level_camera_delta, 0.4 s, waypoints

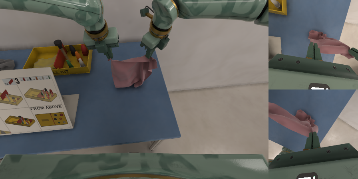R 63 355 406, -15 97 18, 66 -4 75, 2. L -103 351 397, 9 97 24, 99 -10 2, 2. Base. Head 0 57. Camera 594, 0 84 54, 100 0 0

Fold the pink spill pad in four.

R517543473495498499499 L518544470496498499501 B500500500
